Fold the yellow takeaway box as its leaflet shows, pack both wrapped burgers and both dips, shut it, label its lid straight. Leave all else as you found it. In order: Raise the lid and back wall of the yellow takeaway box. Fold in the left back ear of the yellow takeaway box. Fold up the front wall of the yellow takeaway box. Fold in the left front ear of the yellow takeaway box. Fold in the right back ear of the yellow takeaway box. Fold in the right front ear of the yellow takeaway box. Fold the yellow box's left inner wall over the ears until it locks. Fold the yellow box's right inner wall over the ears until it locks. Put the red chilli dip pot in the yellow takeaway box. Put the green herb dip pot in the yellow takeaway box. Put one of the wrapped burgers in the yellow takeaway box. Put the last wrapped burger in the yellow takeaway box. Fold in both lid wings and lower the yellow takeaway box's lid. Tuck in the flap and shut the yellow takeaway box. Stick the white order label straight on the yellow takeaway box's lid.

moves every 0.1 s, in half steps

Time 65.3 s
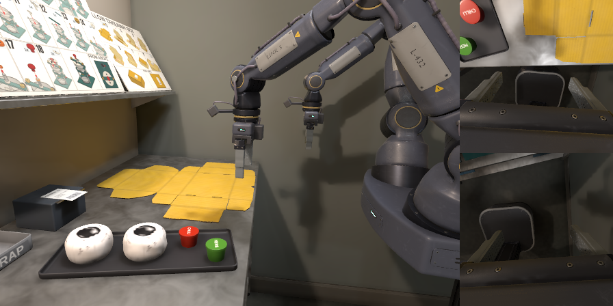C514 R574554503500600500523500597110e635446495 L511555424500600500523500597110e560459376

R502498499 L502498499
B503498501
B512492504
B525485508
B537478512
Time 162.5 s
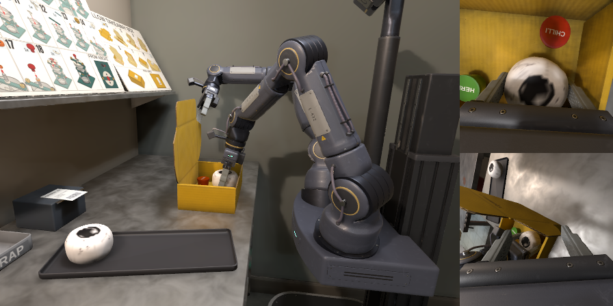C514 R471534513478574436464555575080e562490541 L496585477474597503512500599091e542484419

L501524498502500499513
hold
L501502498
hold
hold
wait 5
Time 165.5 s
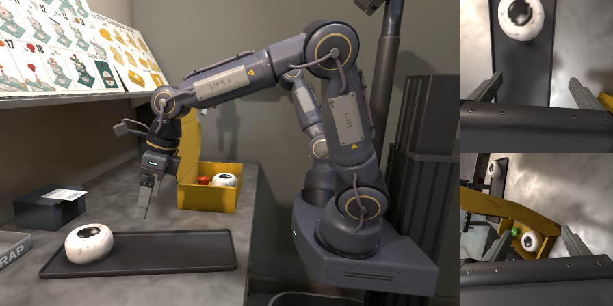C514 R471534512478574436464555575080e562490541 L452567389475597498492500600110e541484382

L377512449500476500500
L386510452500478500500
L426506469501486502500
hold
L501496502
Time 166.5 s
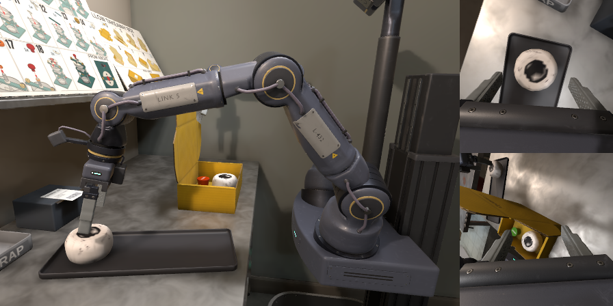C514 R471534512478574436464555575080e562490541 L430569380475597495477500597110e522497385

hold
hold
hold
L498526499
L493554496
L490570495
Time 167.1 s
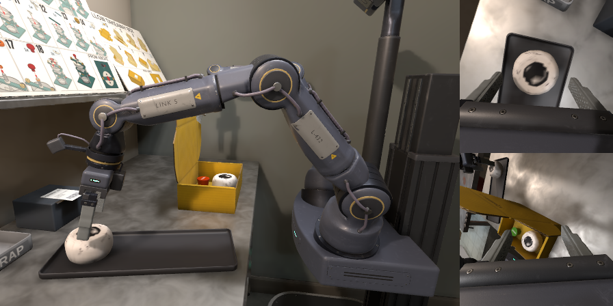C514 R471534512478574436463555575080e562490541 L429575380475597495477500597110e519499385

L490566495500500500497
L493554496
L493536496
L496518499500500500496
hold
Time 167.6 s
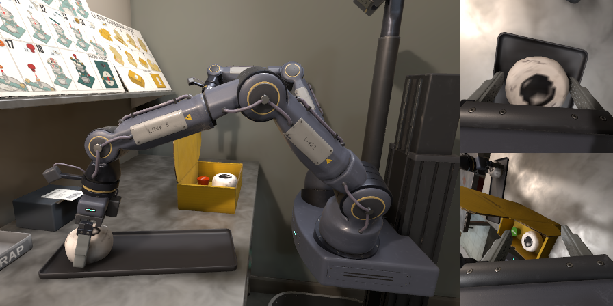C514 R471534512478574436464555575080e562490541 L426587379475597494477500597106e515504385

L502500499500500500497
hold
L502498499500500500497
hold
L502498499501500502497
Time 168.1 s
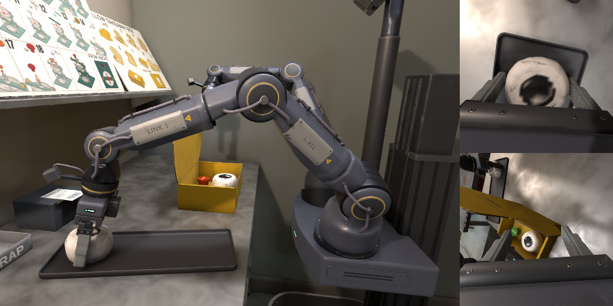C514 R471534512478574436463555575080e562490541 L426587379475597494477500597100e515504385

hold
L502498499500500500497
hold
L502498499498500501497
hold
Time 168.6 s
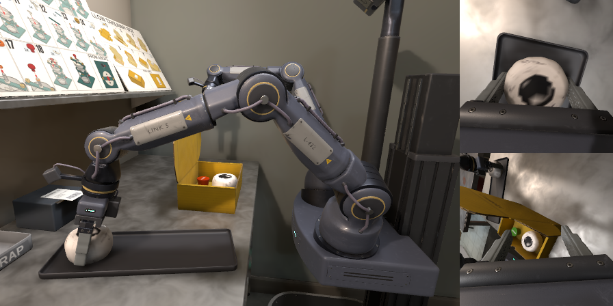C514 R471534512478574436464555575080e562490541 L426587379475597494477500597091e515504385

L502498499500500500497
hold
hold
L502494501500500500496
L506466500500500500508
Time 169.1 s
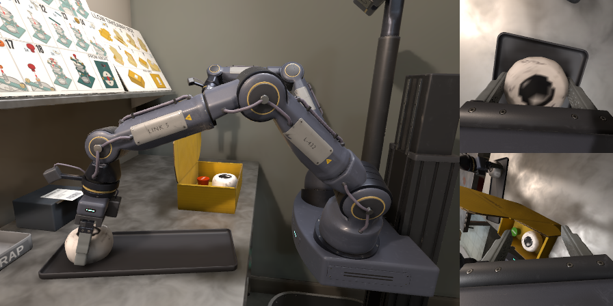C514 R471534512478574436464555575080e562490541 L426587379475597494477500597091e515504385

L510436499
L512418499
L512426499
L508452498
L504480499
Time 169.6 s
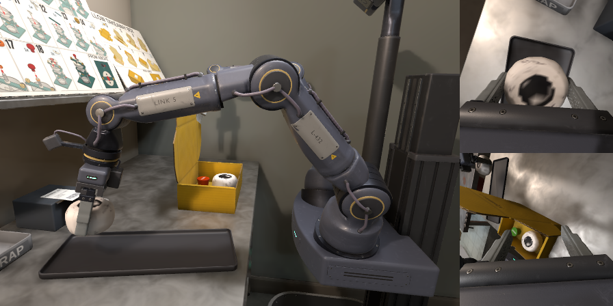C514 R471534512478574436463555575080e562490541 L428571378475597494477500597091e520498385

hold
hold
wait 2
L551490518500508500500
L603482539500518500500
L629476548501522502500
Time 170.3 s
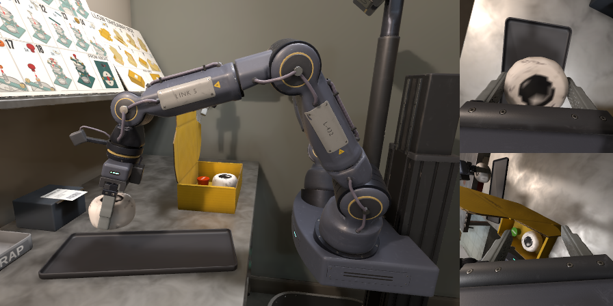C514 R471534512478574436463555575080e562490541 L442569383474596496485500599091e529491384

L626480547500522500500
L626482547499522498500
L622480548499522498500
L616480556501522498500
L602484564501520498500
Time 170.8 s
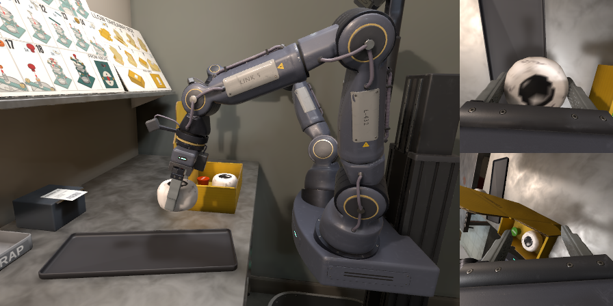C514 R471534512478574436463555575080e562490541 L473564397474596501505500600091e557479378

L583488576499516498500
L565490585500510500500
L545492597
L532494609
L520496619
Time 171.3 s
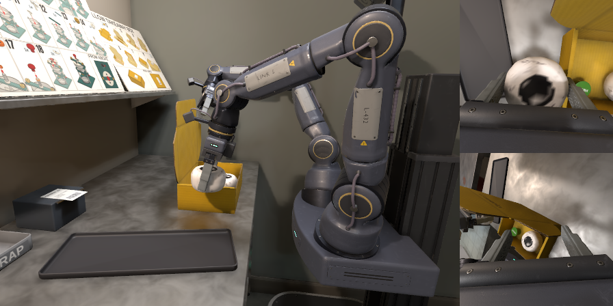C514 R471534512478574436464555575080e562490541 L486563422474597503511500599091e562478378

L512498619
L505502615
L493504610
L473514602
L459526581
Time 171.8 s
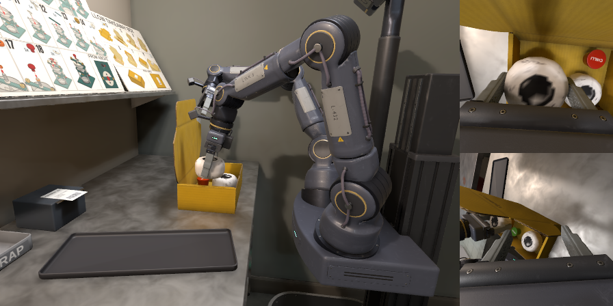C514 R471534512478574436464555575080e562490541 L483565451474597503511500599091e549479394

L463546552
L479564527
L492580507
L499582498
L501560498
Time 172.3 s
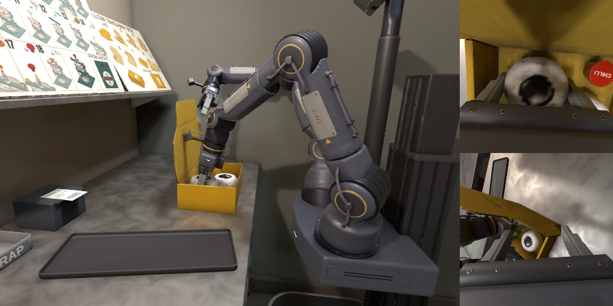C514 R471534513478574436464555575080e562490541 L479584457474597503511500599091e538483406

L501536498500500500513
L501514498
L501504498
hold
hold
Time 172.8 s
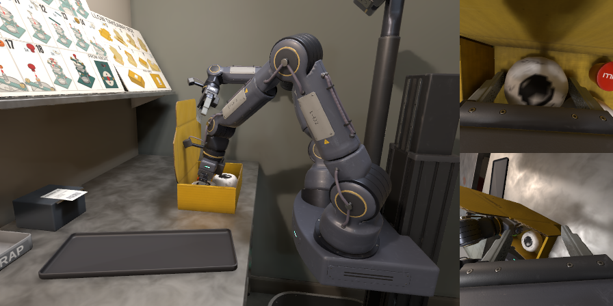C514 R471534513478574436463555575080e562490541 L479587457474597503511500599104e536485408

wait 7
L503498497
hold
hold
L501500498
hold
L501492498
L504460499
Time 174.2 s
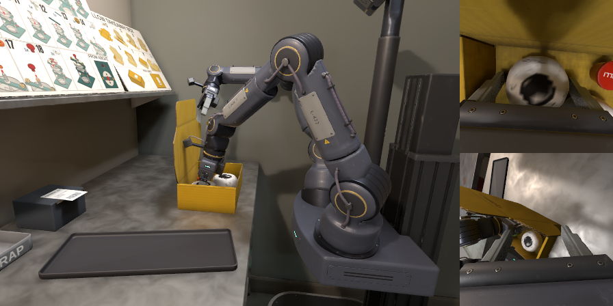C514 R471534513478574436464555575080e562490541 L479586456474597503511500599104e537484407

L506424498
L507404496
L507406490502502499473
L515416464512506499500
L522430433522512498500
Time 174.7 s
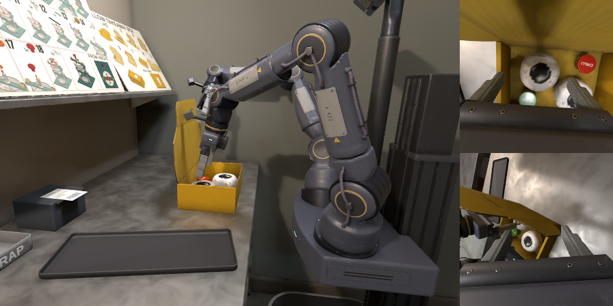C514 R471534513478573436464555575080e562490541 L481564452475596509514494599104e546480397

L527436413528514496500
L526438411530516495500
L517438416530516495500
L502436422532516497500
L477436436536520496500
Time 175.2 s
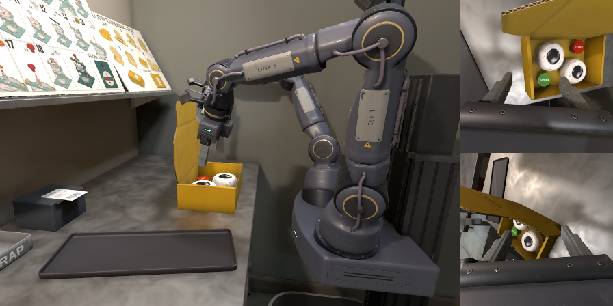C514 R471534512478573436463555575080e562490541 L485547430481590539528466590077e564478375

L451430448540524495500
L434436465540522495500
L425446480534518496500
L422468504520512498500
L426488519
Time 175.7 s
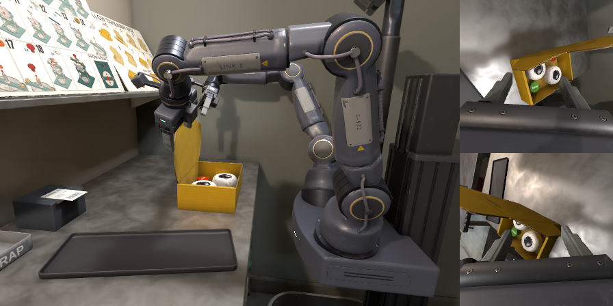C514 R471534512478574436464555575080e562490541 L466534424493576565539442572077e550482375

L456498519
L486500508
hold
hold
hold
hold
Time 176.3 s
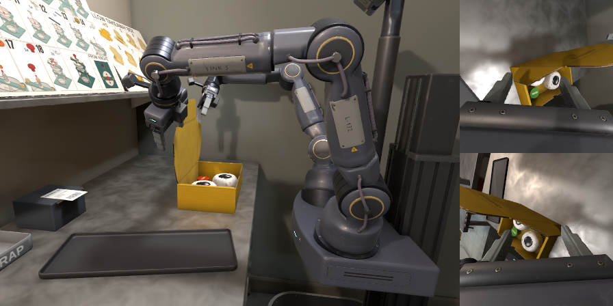C514 R471534512478574436463555575080e562490541 L462534426493576565539443572077e544484377

R501504481499502498497 L504504520499498498497
R497510461499506496495 L507510540499496496496
R496512451499508496500 L508512550501494496500
R497512455500510494500 L508512543500492494497
R506506471499522484500 L512506528499480484500
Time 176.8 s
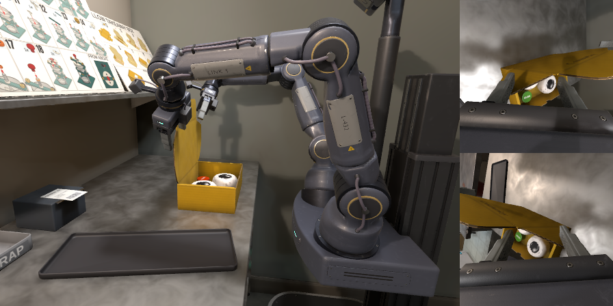C514 R470537503478574437472557577075e562489539 L464537436493577564532441574070e544483379

R516502489498536473494 L515502510498470473500
R522498496497540468500 L519498501500466471500
R520498496494538466496 L518498499502468472494
R517498495490536467500 L517498501507470473500
R517498493487536470496 L516498506509470472497
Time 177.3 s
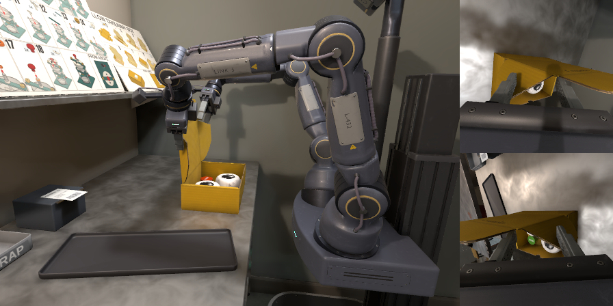C514 R475537502479578441516563576062e565486536 L467537437494577564494436577062e546482380

R518498489481536472500 L517498508513470473500
R516496485478536473496 L515498510517470474496
R514498483472538477500 L514498511522466477500
R511496482467540480496 L512500511525464478496
R509496481463540486500 L510498512528464483500
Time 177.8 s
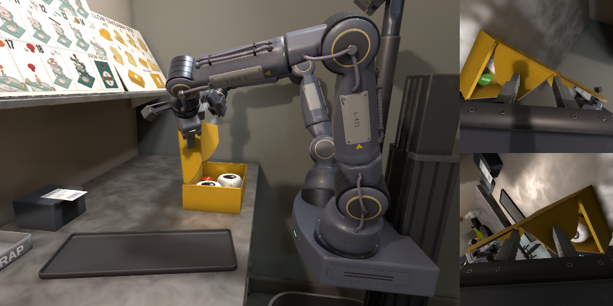C514 R478536498472567431552571548054e571484535 L471537439489566575459429557054e551481378

R504498484458544493500 L506498513533462486500
R501498498456546500500 L501496502540458493500
R500496513456550507504 L496496487543452496505
R497498524463554500500 L491498478535446492500
R495500524471552488517 L489500478524448481517
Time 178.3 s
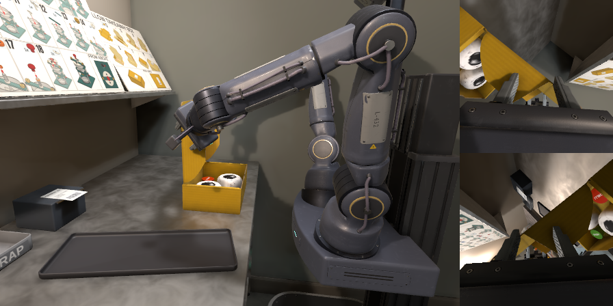C514 R477536500441542431562578493055e583481534 L469536437459542581438422509065e561479373

R489502520484540467500 L485502486506460465500
R484502511496524451516 L481502493492476452508
R479502500503506447500 L480502502485494448500
R481502491507490452500 L484502511481510456500
R487502483513474465500 L494504521478526469500
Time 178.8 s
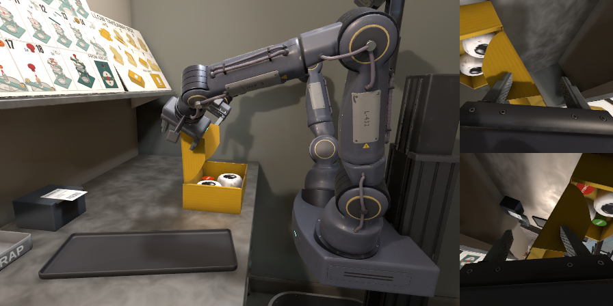C514 R473537502455563437587548486078e577482534 L465538437472564572413452508079e557479376

R497502474517462478488 L503504526478538483488e432510539
R506504471518458489500 L512502526481542493500
R512502471514462498482e458516506 L518502526485538500482
R524498474510466507500 L528500519492532509500
R532496480508470512500 L537496512498528515500
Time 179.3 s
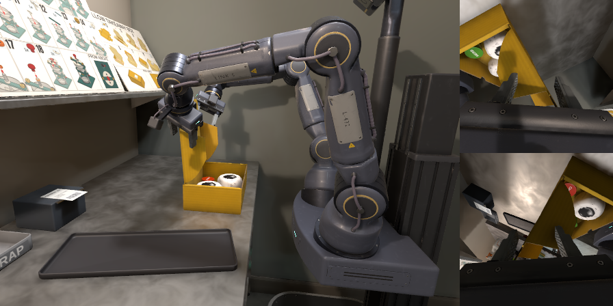C514 R475538496479574436587544522060e566485535 L469538442495574567420456542061e546481383

R525496486503482512500 L528494504500518513500
hold
hold
hold
R540500488500498500500 L543500498
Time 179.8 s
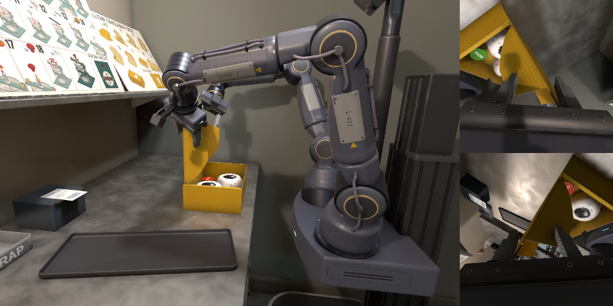C514 R478538495480574435585546526060e567485535 L471538442496574567424454546061e548481382

R577504479 L582504495502498499500
R582512480 L584510494
R559524487 L559524495
R540536493 L541536498
R536542496 L536542496
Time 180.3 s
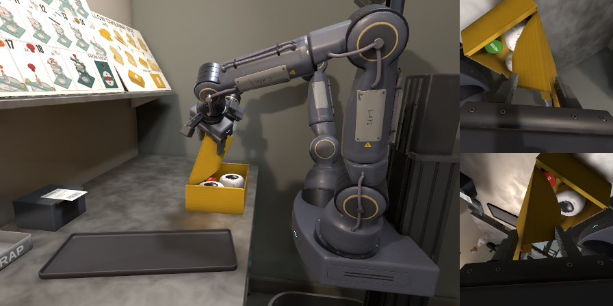C514 R494544491480574435584547527060e581480533 L488544441495573568424453545061e561478376

R535544498 L534546494
R527544500 L527546494
R523546500 L523548493
R518542499 L519544494498500501525
R512526499 L512528499
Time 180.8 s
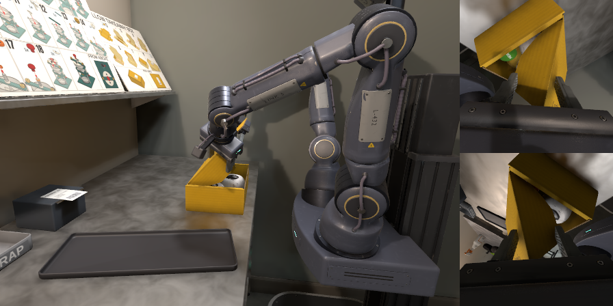C514 R500555491480574435584547527060e583480532 L494555440495573568424453545061e563478375

hold
hold
hold
hold
hold
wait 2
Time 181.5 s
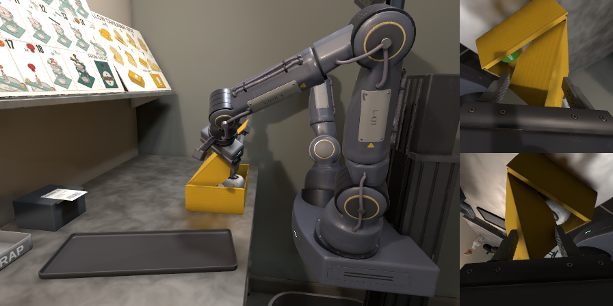C514 R500556491480574435584547527060e583480532 L494556440495574567424454546086e563478375

hold
hold
L501498502
hold
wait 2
L505504496512500505500
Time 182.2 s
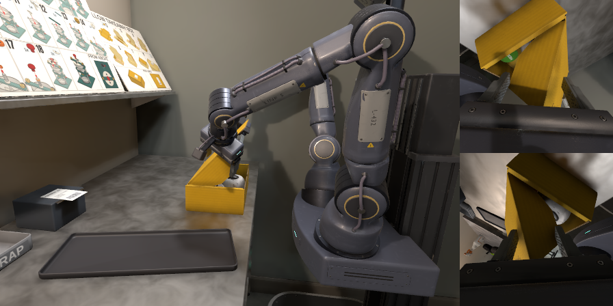C514 R500556491480574435584546527060e583480532 L494556440495573568424453545086e563478375

L508508493521498508500
L510510491524496512500
L509508495527494513495
L508506506532480511500
L503504516536468508491
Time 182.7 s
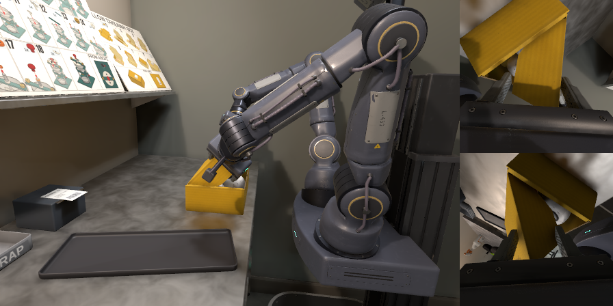C514 R500556491480574435584546527060e583480532 L496558440480552583427436523077e565479373

L500500513522476504500
R501496504500500500460 L499498504
R498480528500500500460
R494458550503496503460
R490426543518484520500
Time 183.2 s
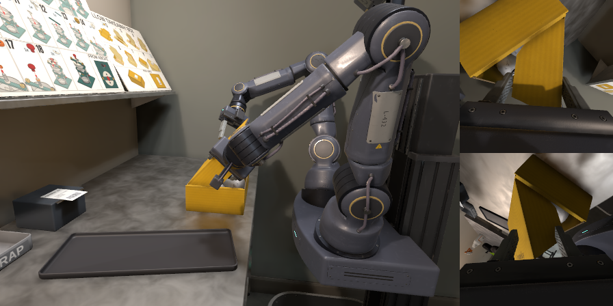C514 R499550498480575436583548530053e584480532 L495558441473547584426434513077e566479372

R488402522533470536500
R490398501542462544460
R491410482541464542468
R498436449535470536500
R506462419527474530500
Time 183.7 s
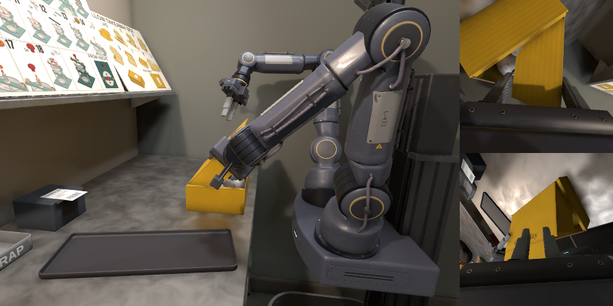C514 R497528492468584456549554568015e593478529 L495558441474547584426434513077e566479372

R510478399525476528500
R512484390525478528500
R513486388524478526500
R514486385524478526500
R514488392522480525500
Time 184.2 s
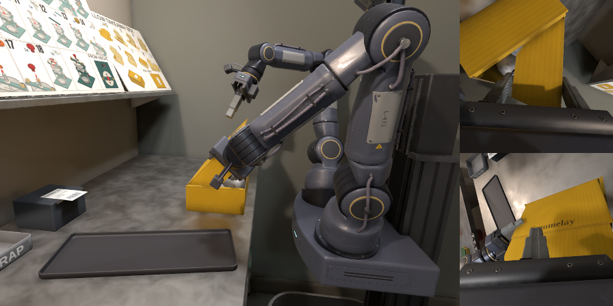C514 R500524463455584468520544587000e590478529 L495558441474547584426434513077e566479372

R516492391519480522500
R521504406512488513500
R527514421
R535526454
R540536480
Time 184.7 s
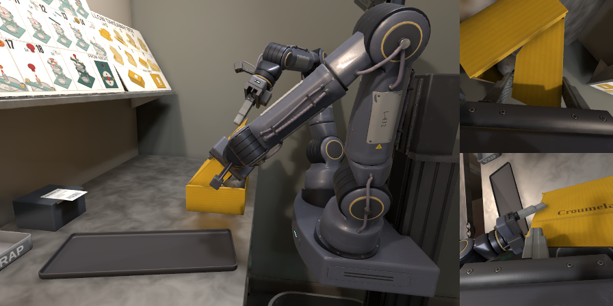C514 R506528444451582471511539592000e579478525 L495558441474547585426434513077e566479373

R536542496
R531548499
R519552501
R513562502
R513568502
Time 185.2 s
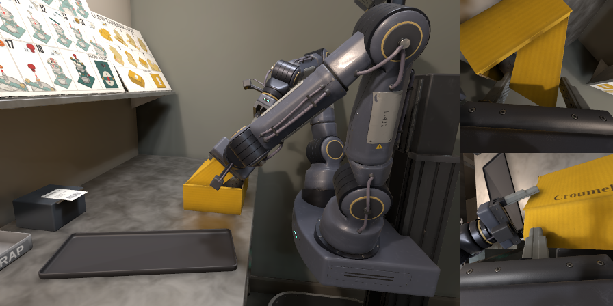C514 R512541443451582470510540591000e582478525 L496559441474547584426434513078e566479373

R513572502
R497560503502500499500
R477548507501500502500
R463536509501500504500
R455524509502500506500
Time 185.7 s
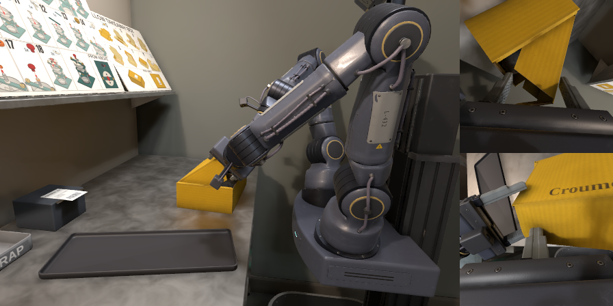C514 R507553443448580470509540591000e577478524 L495558441474547585426434513077e566479372

R450516508502500508500
R448512509503502510500
R465506508
hold
R501502504500500500500e495502506 L503500497492508502500
